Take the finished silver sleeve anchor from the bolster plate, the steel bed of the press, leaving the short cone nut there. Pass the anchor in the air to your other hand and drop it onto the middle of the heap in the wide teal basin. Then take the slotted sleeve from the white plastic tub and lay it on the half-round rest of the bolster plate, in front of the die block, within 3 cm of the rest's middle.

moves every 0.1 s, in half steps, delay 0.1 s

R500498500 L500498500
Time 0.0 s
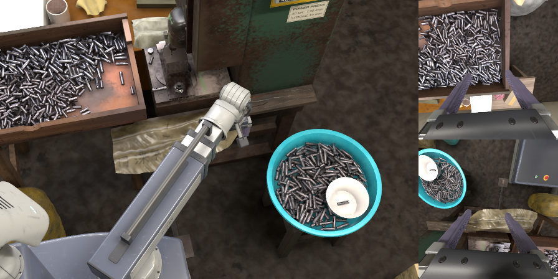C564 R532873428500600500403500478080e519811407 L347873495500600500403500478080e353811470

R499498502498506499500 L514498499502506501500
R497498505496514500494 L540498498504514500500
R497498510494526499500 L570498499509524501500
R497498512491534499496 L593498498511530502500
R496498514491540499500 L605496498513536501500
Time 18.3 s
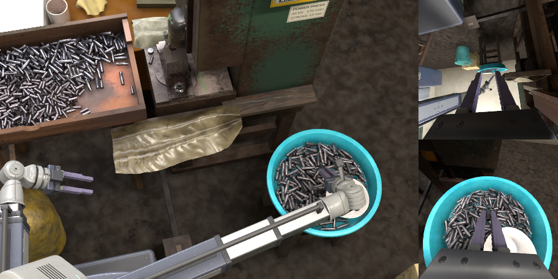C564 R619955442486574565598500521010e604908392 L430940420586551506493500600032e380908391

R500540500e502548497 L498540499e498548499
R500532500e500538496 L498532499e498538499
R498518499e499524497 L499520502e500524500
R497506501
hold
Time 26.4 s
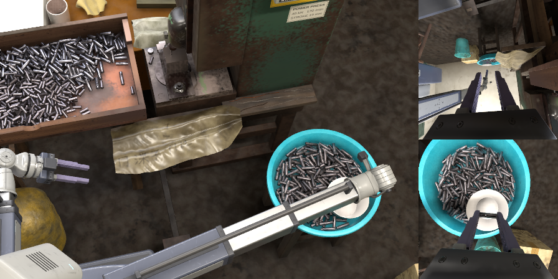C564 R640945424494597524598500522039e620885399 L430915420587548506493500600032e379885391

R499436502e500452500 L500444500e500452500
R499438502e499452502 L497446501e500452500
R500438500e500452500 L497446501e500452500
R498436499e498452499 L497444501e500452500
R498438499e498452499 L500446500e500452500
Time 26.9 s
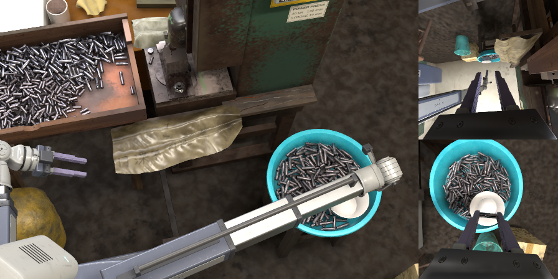C564 R640933424494597524598500522039e620872399 L430902420587548506493500600032e379872391

R497438501e499452502 L500446500e500452500
R499438502e499452502 L498446499e500452500
R498442499e499452502 L497448501e500452500
R498448499e500452504 L498456499e503452499
R498460499e499462506 L498466499e503462499
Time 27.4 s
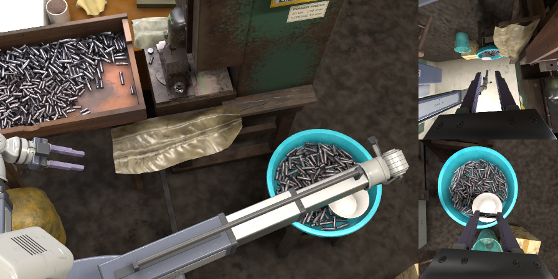C564 R640922424494597524598500522039e620859399 L430891420587548506493500600032e379859391

R500474500498500499500e500476504 L498478499e501476498
hold
hold
R497498501
hold
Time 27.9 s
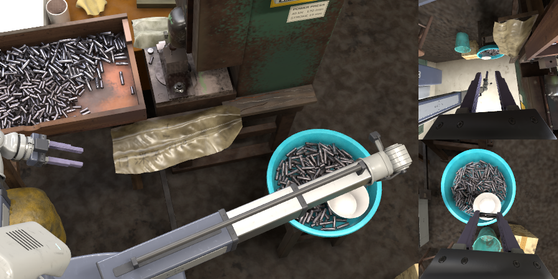C564 R640915424495597522598500522039e620854400 L430885420586550506493500600032e379854391

hold
hold
R472498505496492500500
R443500511492484498500
R411502518487478495500
R396502521483474493500
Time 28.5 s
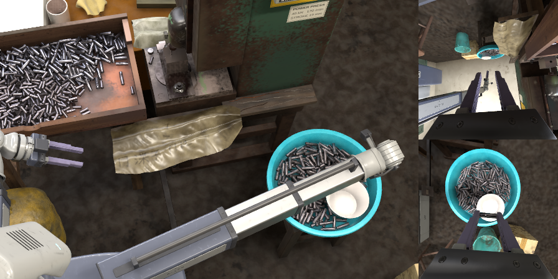C564 R633916425494598519596500529039e615854402 L430885420587550506493500600032e379854391

R386502522483470493500
R386500522483470493500
R386500522483470493500
R388498523483470493500
R388498523484470491500
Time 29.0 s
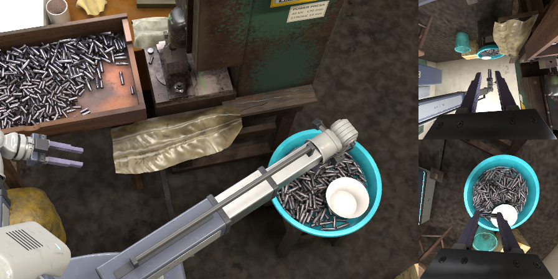C564 R605917431498600503585500552039e588854413 L430885420587550506493500600032e379854391

R389496521485470489500
R389496521488472489500
R389494521488472489500
R390492522488470489500
R389492524488470489500
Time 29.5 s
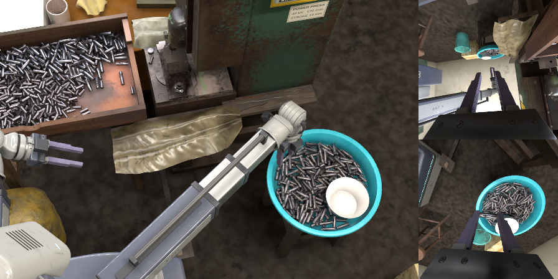C564 R577916436509599492569500572039e557854422 L430885420587550506493500600032e379854391

R389490524489472487500
R388490523489472487500
R389488524490470485500
R391488525492470486500
R390486527493470484500
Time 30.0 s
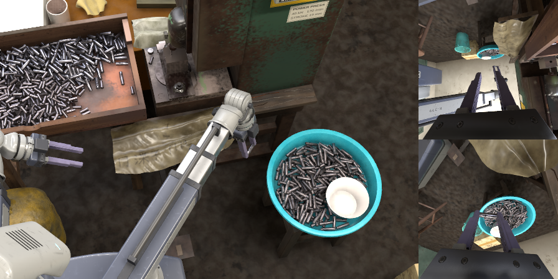C564 R550914443524596487549500587039e526854428 L430885420587550506493500600032e379854391

R390486527493472484500
R391484529495472485500
R393484533495472485500
R395484539495470485500
R395482541497470485500
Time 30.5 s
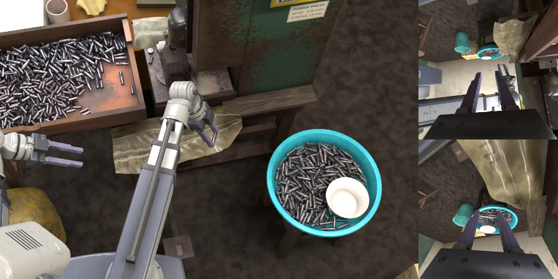C564 R522911450541591489525500597039e495854432 L430885420587550506493500600032e379854391

R397482547499472486500
R400482553499472486500
R406482563499472486500
R412482572499474486500
R425484586500476488500
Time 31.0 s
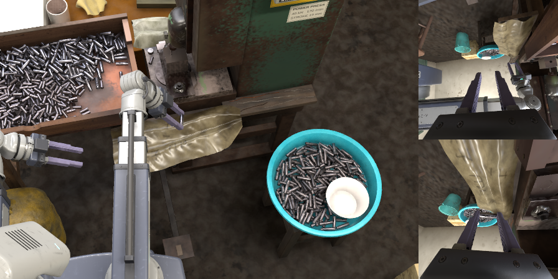C564 R497907464554584500501500600039e467854438 L430885420587550506493500600032e379854391

R441488598501480491500
R456492608500484496500
R467494613502486497500
R473496616501486498500
R474500610501486503500
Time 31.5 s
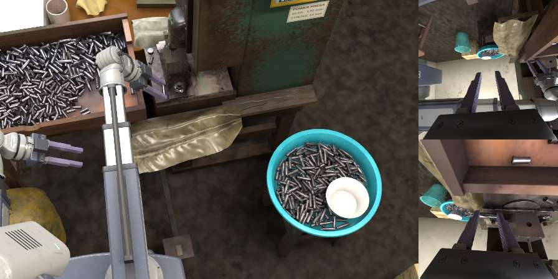C564 R485905487559581508486500599039e452854457 L430885420587550506493500600032e379854391

R477512595497488512500
R484524572497492521500
R493528540496496528500 L500498500
R499526513496498528500
R502520501496500523500
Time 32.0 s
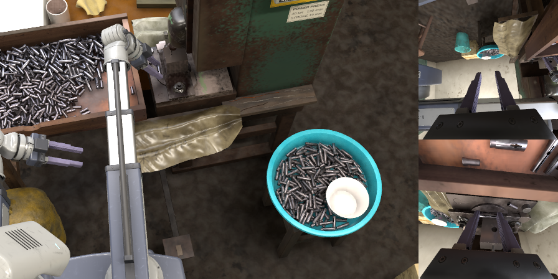C564 R481909508546588510478500598039e454854476 L430885420587550506493500600032e379854391

R501514498496500519500
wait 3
R500498500500500500510
R500498500500500500508
hold
hold
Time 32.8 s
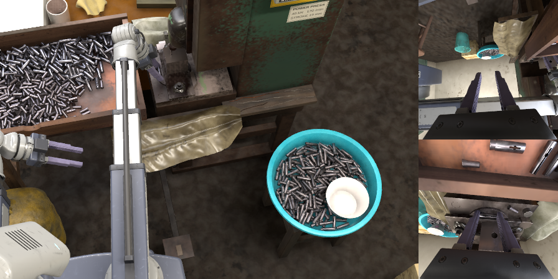C564 R481912508537593508478500597039e460854478 L430885420587550506493500600032e379854391

hold
hold
R503494495500500496500
R503488495503500488500
R499476497506500478500
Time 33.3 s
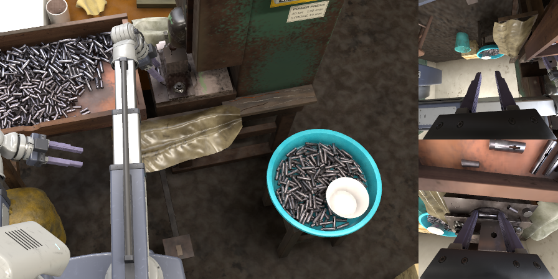C564 R481912508538592509477500597047e459854478 L430885420587550506493500600032e379854391

R497466498508500470500
R498458487508500466504
R502454469508500466500
R505456443506500469512
R508466417506500478500
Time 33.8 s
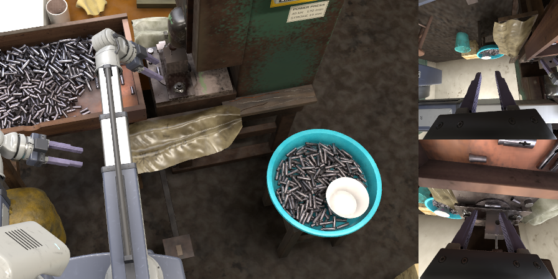C564 R481903504561578514477500597056e448854472 L430885420587550506493500600032e379854391

R511474400505502484508
R510480395503500488500
R509482404502500489504
R507484419501500491500
R504488445501502494500
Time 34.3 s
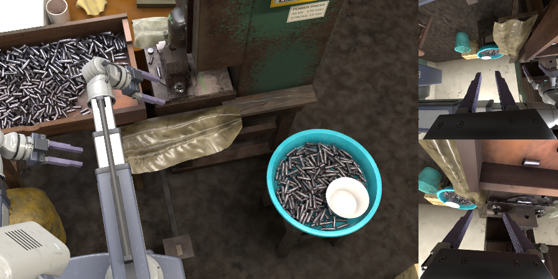C564 R483898481570570516477500597071e445854448 L430885420587550506493500600032e379854391

R502494476
hold
hold
hold
hold
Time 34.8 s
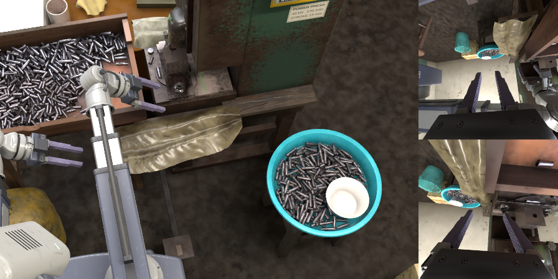C564 R484897476571568516478500598071e445854441 L430885420587550506493500600032e379854391

hold
R501498498
hold
hold
hold
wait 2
